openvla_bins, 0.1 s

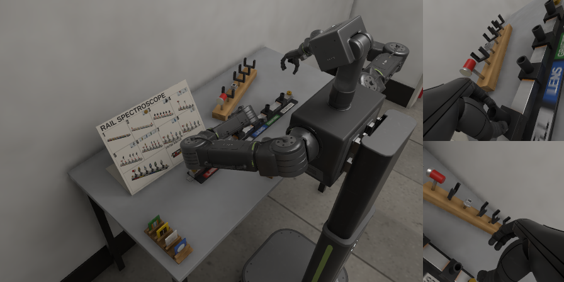R 353 -322 1596, 0 71 71, -73 -49 48, 41, tips 12 13 104, 20 66 105, 5 66 105, -8 34 55, -18 33 50. L 115 -53 1526, -3 65 76, 27 74 -62, 9, tips 15 -23 104, 14 -52 106, 5 -38 52, -8 -36 47, -18 -35 43. Base. Camera 1113, -1 -71 -71

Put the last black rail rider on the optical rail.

128 128 128 128 128 128 131 128 128 128 128 128 128 128 128 128 128 128 128 128 128 128 128 129 129 128 128 128 0 128 128 128 128 128 128 128 128 128 128 128 128 128 128 128 128 128 128
